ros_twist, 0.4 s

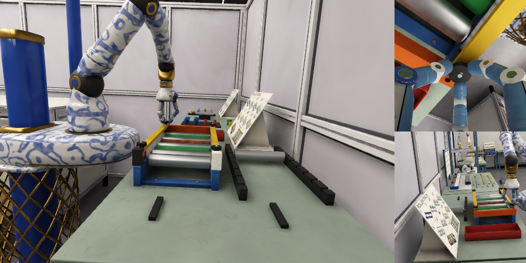R 299 249 122, 0 1 -100, -100 -10 0, 23, tips 0 -20 146, 16 10 146, -18 10 146. Base. Camera 486 -837 286, -3 98 -19, 100 4 4

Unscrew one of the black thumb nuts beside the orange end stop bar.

twist: {linear: {x: 0.002, y: 0.000, z: 0.001}, angular: {x: -0.02, y: -0.02, z: 1.70}}
gripper: {position: 0.008}
thumb: {thumb_x: 0.000, thumb_y: -0.006, thumb_z: 0.001}
index: {index_x: 0.005, index_y: 0.002, index_z: 0.002}
middle: {middle_x: -0.005, middle_y: 0.003, middle_z: 0.003}
cmd_vel: {linear: {x: 0.000, y: 0.000}, angular: {z: 0.000}}
